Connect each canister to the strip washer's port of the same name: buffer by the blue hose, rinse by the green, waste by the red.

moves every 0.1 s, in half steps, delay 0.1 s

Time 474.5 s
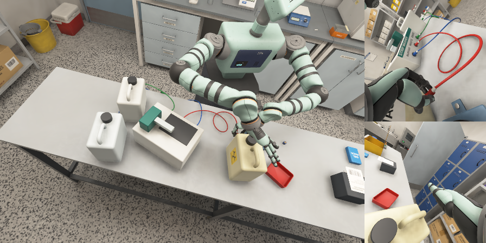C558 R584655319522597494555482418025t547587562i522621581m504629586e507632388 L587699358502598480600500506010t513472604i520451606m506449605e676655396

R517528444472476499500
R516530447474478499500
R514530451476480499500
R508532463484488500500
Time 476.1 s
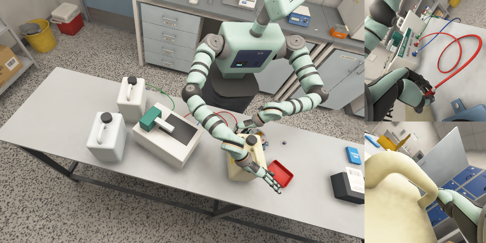C558 R588678295527593474573463443025t547587562i522621581m504629586e521654381 L587699358502598480600500506010t513472604i520451606m506449605e677655396

hold
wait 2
R502496504498500500500
R504494504
hold
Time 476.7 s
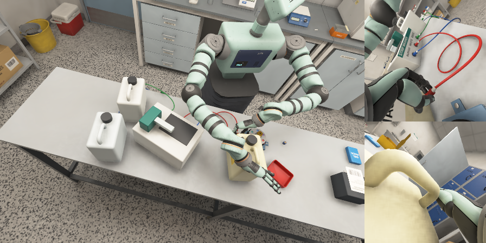C558 R588679295527593473573462443025t547587562i522621581m504629586e521654382 L587699358502598480600500506010t513472604i520451606m506449605e677655396

hold
hold
L500496500
L496496496
L494496495
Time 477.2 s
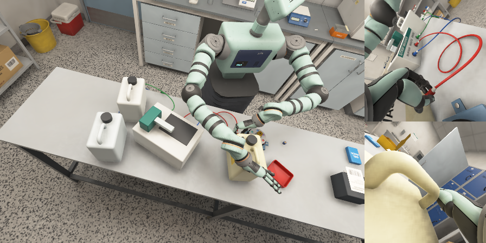C558 R588679295527592473573462443025t547587562i522621581m504629586e521654381 L587699357502598480600500506010t513472604i520451606m506449605e676655396

L498498496
L501498494
L500496496
R501498506 L502496496
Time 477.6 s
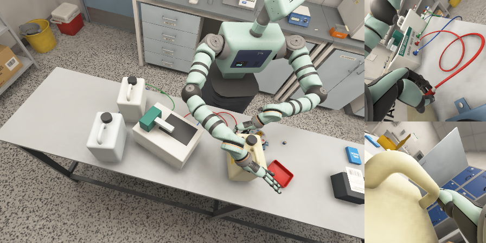C558 R588679295527592473573462443025t547587562i522621581m504629586e521654381 L586699356502598480600500506010t513472604i520451606m506450605e675655395

L502496496
L502496496
L504496496
L504498498
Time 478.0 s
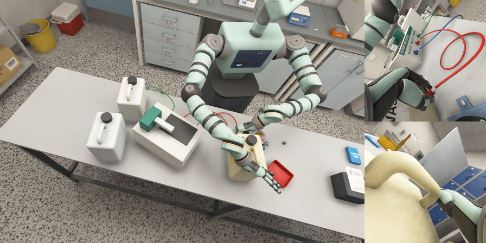C558 R588679296527593473573462443025t546587562i522621581m504629586e521654382 L587699354501598480600500506010t513472604i520451606m506450605e674655395

L502500498
L500498496
L498496496t504485495
Rt501500500 L498496496t503483494i498511496m499506497
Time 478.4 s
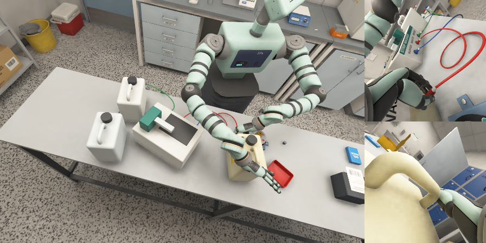C558 R588679296527593473573462443025t546588562i522621581m504629586e521654382 L586699353501598480600500505010t514472604i520451606m506450605e674655395

L503494494t503482493i498512496m499507497
L505494493t502481493
Rt501500500 L503498490t501481493
R502498502 L503500490i496513495
